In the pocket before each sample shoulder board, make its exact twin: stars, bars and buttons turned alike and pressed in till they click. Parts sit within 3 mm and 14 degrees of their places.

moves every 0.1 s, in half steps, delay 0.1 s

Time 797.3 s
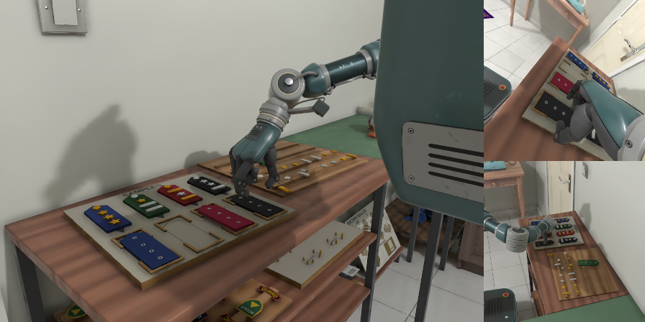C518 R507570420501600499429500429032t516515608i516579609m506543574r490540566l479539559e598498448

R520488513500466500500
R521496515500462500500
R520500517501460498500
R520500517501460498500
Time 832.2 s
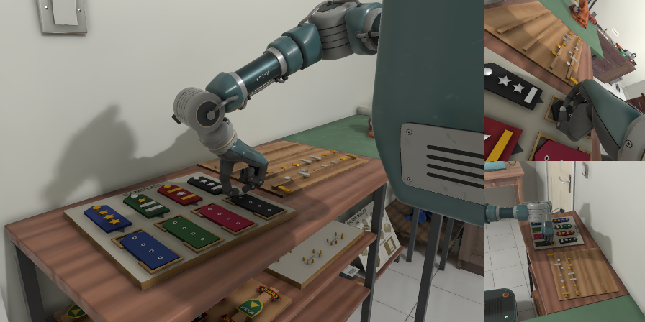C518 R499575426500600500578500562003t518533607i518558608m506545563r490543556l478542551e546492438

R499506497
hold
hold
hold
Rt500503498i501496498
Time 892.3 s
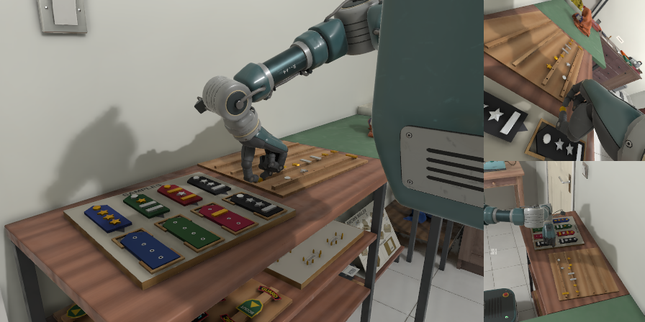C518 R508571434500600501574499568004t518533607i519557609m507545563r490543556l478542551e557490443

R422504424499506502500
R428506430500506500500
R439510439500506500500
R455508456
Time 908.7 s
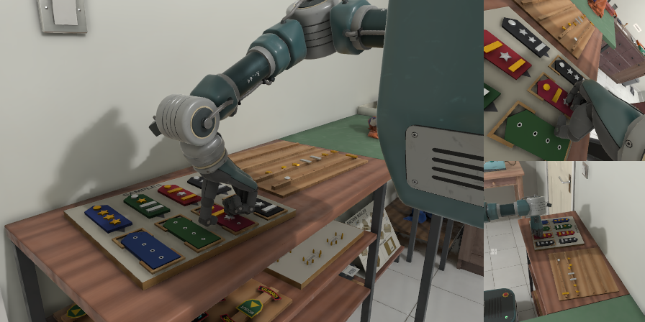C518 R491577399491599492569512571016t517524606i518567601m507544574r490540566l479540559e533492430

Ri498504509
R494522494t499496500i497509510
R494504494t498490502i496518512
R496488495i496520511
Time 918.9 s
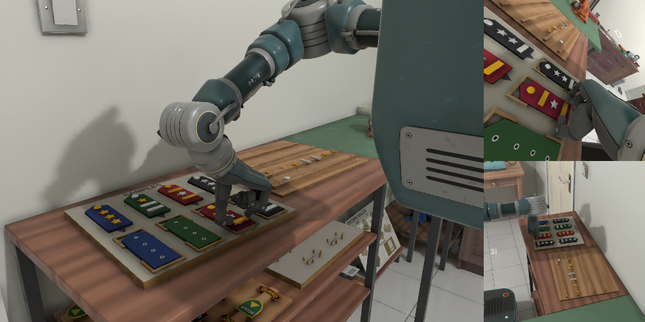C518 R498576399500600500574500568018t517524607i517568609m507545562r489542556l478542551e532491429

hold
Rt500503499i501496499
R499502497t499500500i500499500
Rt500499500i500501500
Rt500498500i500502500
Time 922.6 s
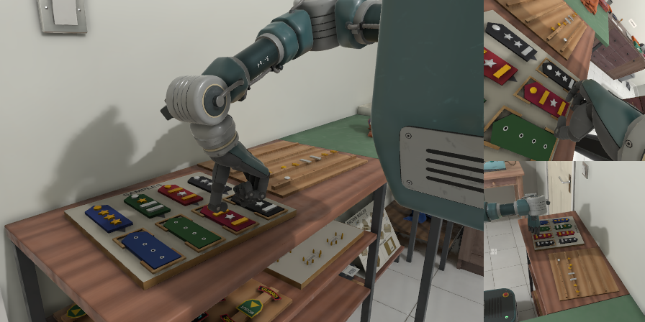C518 R497570399491599491573513568020t517522606i517571607m507544574r490540565l479539559e539488434

R548496590505500496500
R548500593505500496500
R548500593505500496500e572486528
R549502591505500496500e568488523
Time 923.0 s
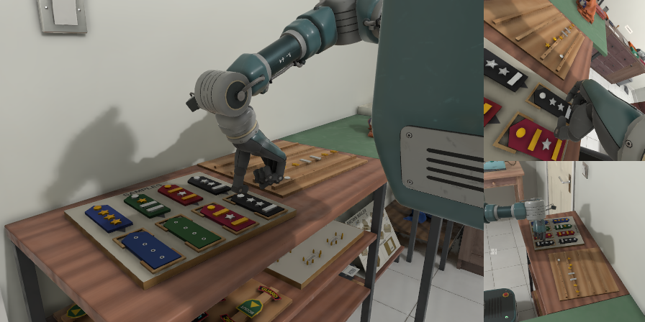C518 R507569418493600494573509568021t517522606i517571607m507544574r490540566l479539560e554485441

R551504593505500496500e572492521
R550506594506500494500
R550510594506500494500
R546512589505498496500
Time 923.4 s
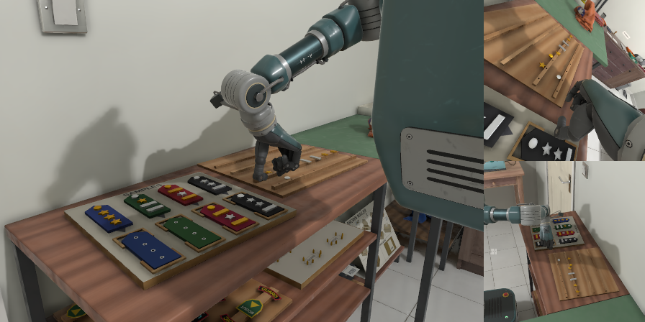C518 R517570438497600497573505568021t517522606i517571607m507544574r490540566l479539560e568483446

R541514579505498496500
R534514563
R523512542504500498500
R514508523
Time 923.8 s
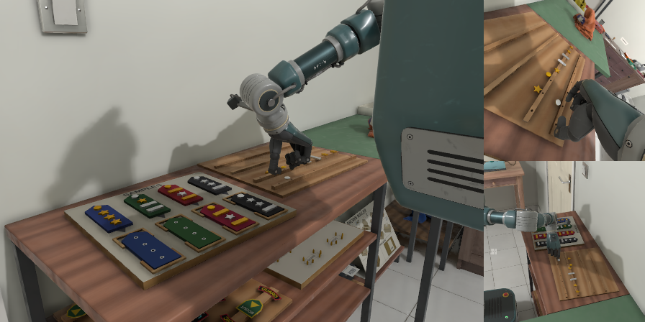C518 R526572456499600499572501569021t517522606i517571607m507544574r490540566l479539560e579485448

R504502509
R502500501
hold
R500500496
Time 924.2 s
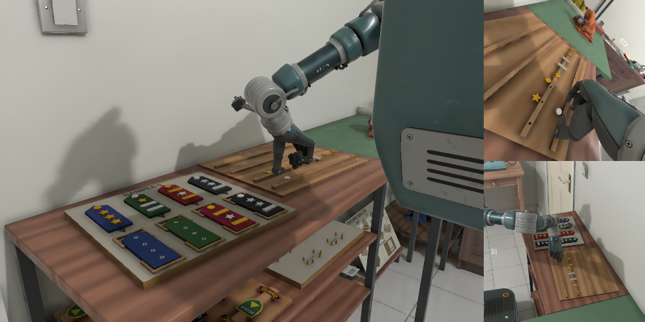C518 R528574459500600500572500569021t517522606i517571607m507544574r490540566l479539560e580485448

hold
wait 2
R499502497
R499506497
R499512497
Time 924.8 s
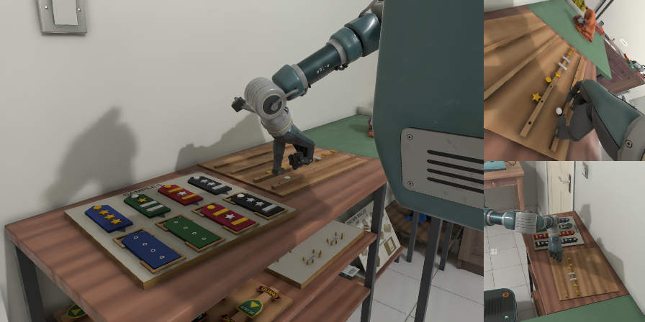C518 R528574459500600500572500569021t517522606i517571607m507544574r490540566l479539560e580486448

R499514497
hold
hold
hold
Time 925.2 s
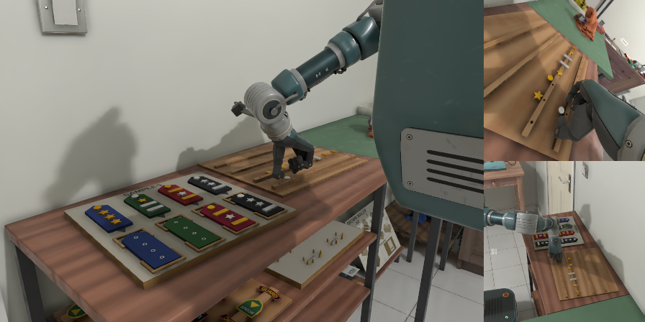C518 R528577459500600500572500569021t517522606i517571607m507544574r490540566l479539560e579487448

R499504497t500503500i500498500
R499510497t501505500i501495500
R499512497e501520503
R501508498i500495500e505522503
Ri500496500e508516502
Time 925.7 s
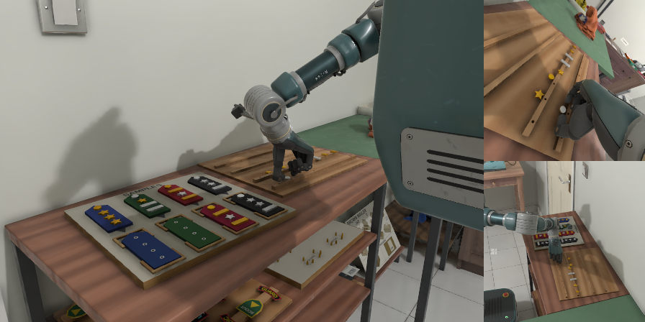C518 R527578459500600500572500569014t517527606i518567607m507544574r490540566l479539560e580490448

Rt500501500i500496500
Rt500502500i501495500
Rt500503500i501495500
Rt500504500i501495500
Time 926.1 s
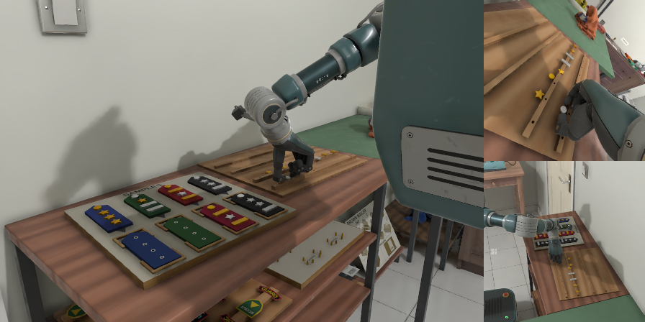C518 R528579459500600500572500569010t518528606i518563607m507544574r490540566l479539560e580490448

Rt500504500i500495500
Rt500504500i500495500
Rt500500499i499500500
Rt500501498i500498498m500500499r500500499l500500499
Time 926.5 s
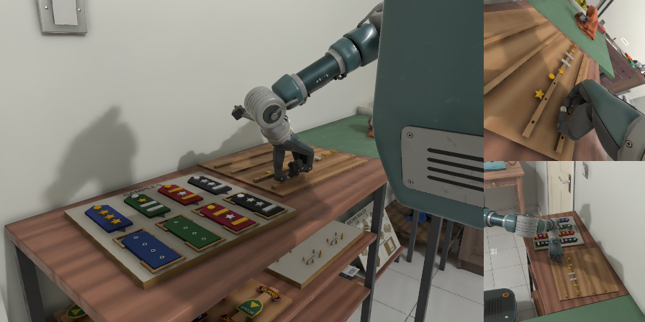C518 R528579459500600500572500569004t517532607i518558608m507544574r490540566l479539560e580490448

Rt501503498i501497498m500500497r500500497l500500498
Rl501500497
Rt501504498i501495498m500500497r500500497
Rt500504498m500500497r500500497l501501497
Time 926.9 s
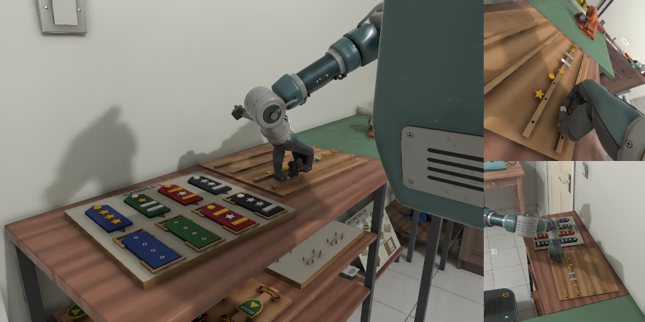C518 R528579459500600500572500569004t518533606i519558608m507544572r490540564l479539558e580490448

Rt500504498i501494497m500500497r500500497
Ri501493497m500500497r500500497l500500498
Rt500505497m500500497r500500497l500500498
hold
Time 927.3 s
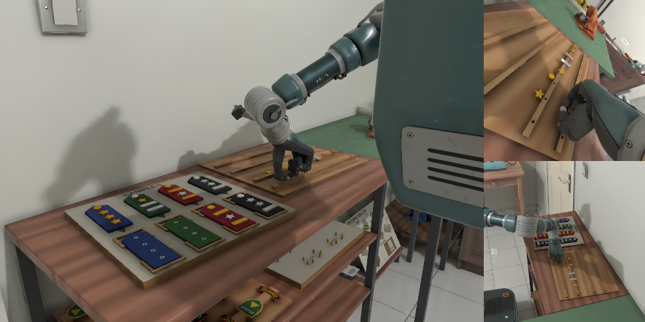C518 R528579459500600500572500569003t518533607i519558608m507544568r490540560l479540555e580490448

R499500497m500500497r500501498l500501498
R499496497
R499490497m500500497r500501498l500501498
R499480494
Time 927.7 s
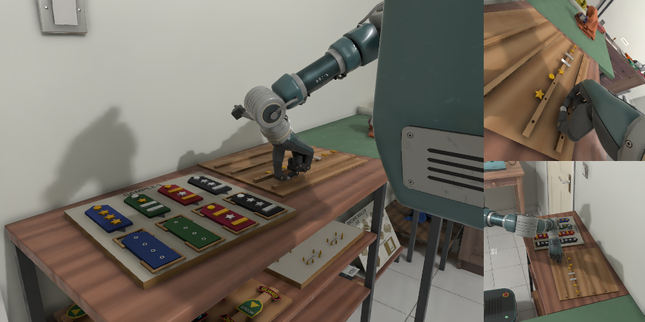C518 R528578459500600500572500569003t518533607i518558608m507544565r491540558l479540552e580490448

R495472492
R484470481m500501499r499502499l500501499
R471472468500502500500
R453478450
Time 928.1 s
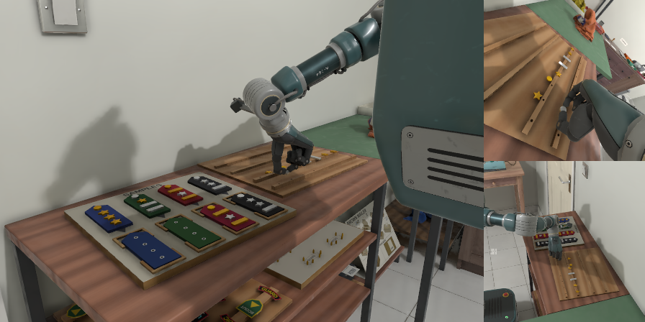C518 R526574458500600500573500569003t518533607i518558608m507544563r490541556l478541551e580488448

R440484437500502500500
R431492425500504500500
R429496421
R426498422500504500500e411506473
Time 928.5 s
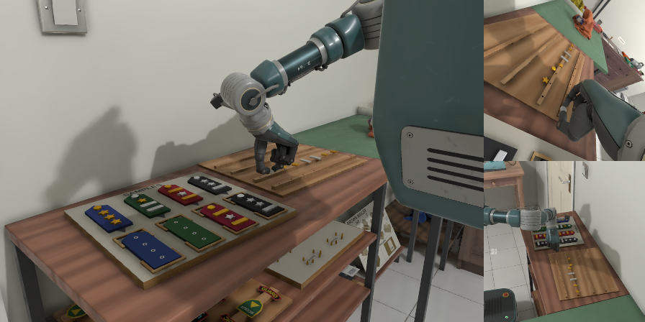C518 R515570446500600500574500567004t518533607i518558608m507545562r490542556l478542550e567488446

R427500420
R425500419500502500500
R425500419500502500500e408494451
R426500422500504500500e410492444
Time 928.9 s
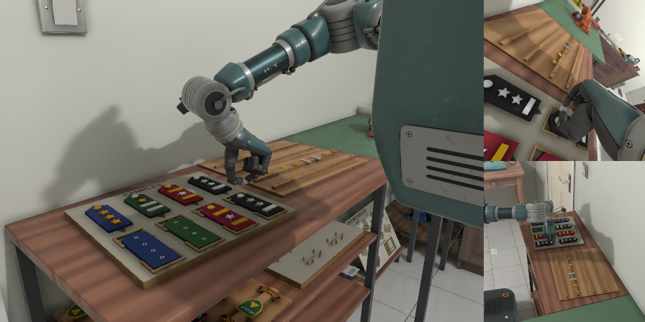C518 R499570429500600500575500566004t518533607i518558608m507545562r490542556l478542550e549490440

R426500422500504500500e418502442
R426504422
R426506422499502502500
R432508428e439542443
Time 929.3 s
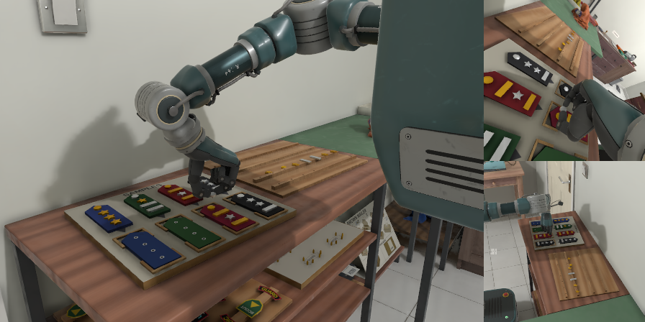C518 R484571413501600500577499564004t518533607i518558608m507545562r490542556l478542550e531490427

R443508437502502501500e453558455
R458508453502502501500
R472506469e482546475
R486504484499502502500e495538492
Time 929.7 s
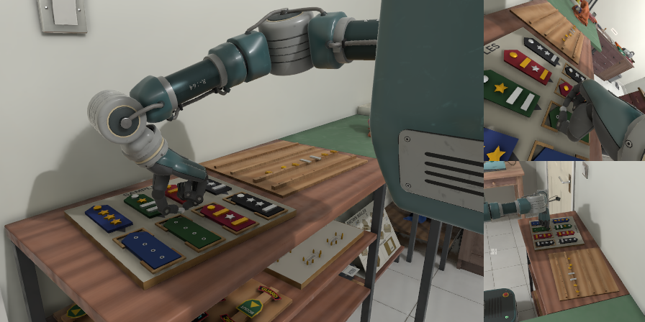C518 R471573400500600501578499563004t518533607i518558608m507545562r490542556l478542550e520501416

Re499528497
Rt499504497i501493495r500501500
hold
hold
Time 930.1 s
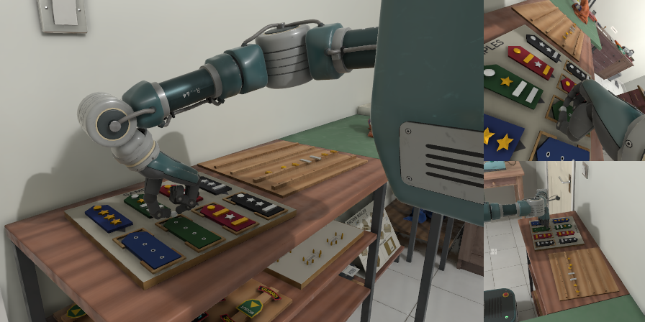C518 R470573399500600500578500562004t518533607i518558608m507545562r490543556l478542550e520504416

hold
R501498498
hold
hold
R503504499
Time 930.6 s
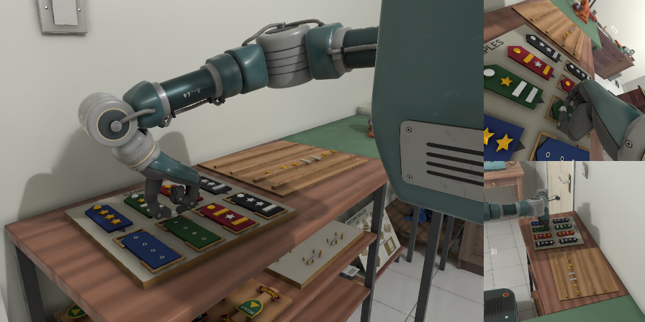C518 R470573399500600500578500562004t517533607i518558608m507545562r490543556l478542550e520504416

R504510500e505516503
R506512499e504528500
R504510498e503526499
R501506498
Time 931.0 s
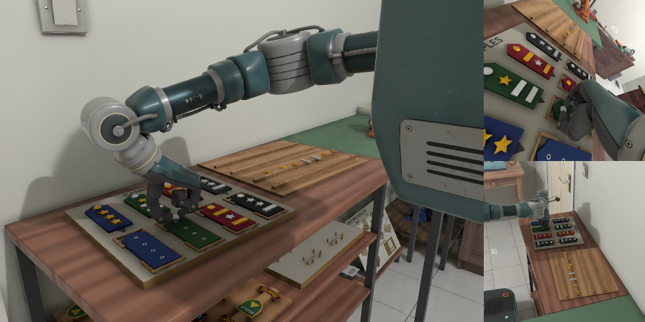C518 R470575399500600500578500562004t517533607i518558608m507545562r490543556l478542550e521507416

hold
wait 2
Rt500503498i501495497
R501500498t500501499i500498499
Rt500499500i500501500
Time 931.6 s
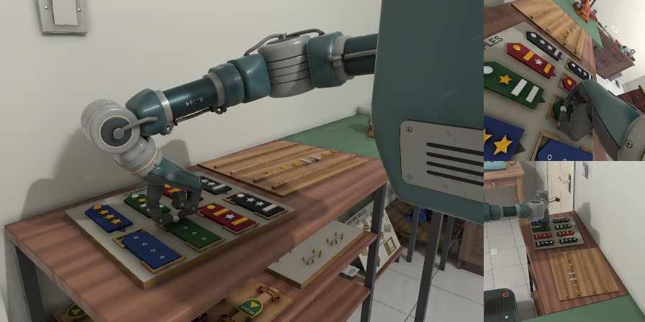C518 R470576399500600500578500562004t517533607i518558608m507545562r490543556l478542550e521509416

Rt500498500
R501500498t500497500i500502500
Rt500497500i500503500
Rt500493500i499509500m500499505r500500503l500499501
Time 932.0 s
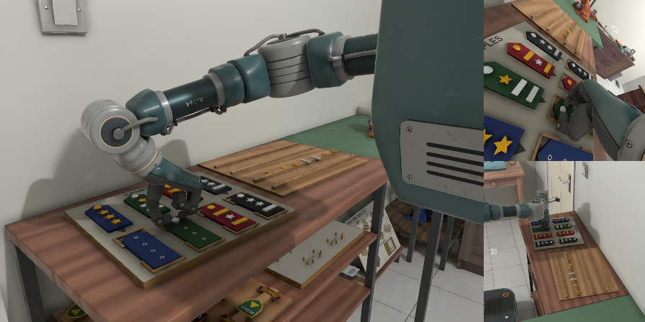C518 R470576399500600500578500562007t517531607i518559608m507545562r490543556l478542550e521509416

Rt500494501i499509500m500498507r500497506l501498505
Rt500496500i499507500m500499508r500499504l500498504
Rm499500506r500498506l501499506
Rm499500505r500499505
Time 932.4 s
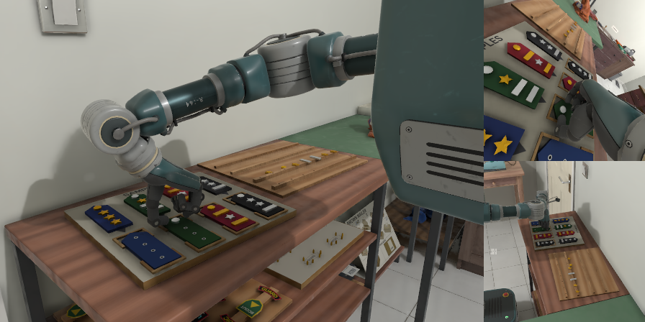C518 R470576399500600500578500562017t517524607i517569608m507543570r490541561l478540555e521509416

Rr500498503l501499504
R501496498r500500502l500500502
R501490498
R498484496499500502500l500500501
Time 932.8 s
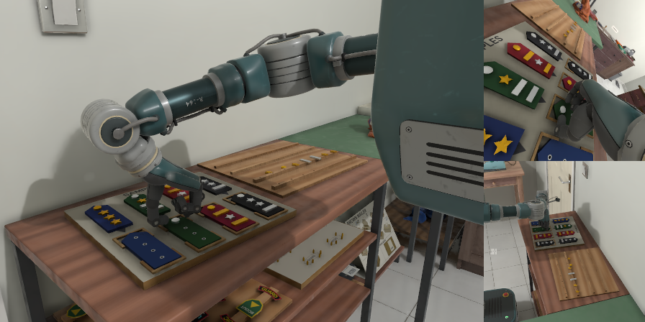C518 R470576399500600500578500562017t517524607i517569608m506543574r490540565l479539559e521509416

R485488486491500511500
R472496476485500521500
R478510482487500518500
R491520492
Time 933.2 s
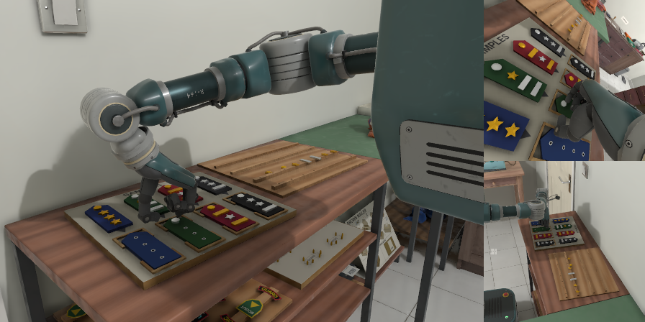C518 R466574396491599493578512562017t517524607i517569608m506543574r490540566l479539560e522508417

R499528497
R499536497
R498532496i499502504
hold
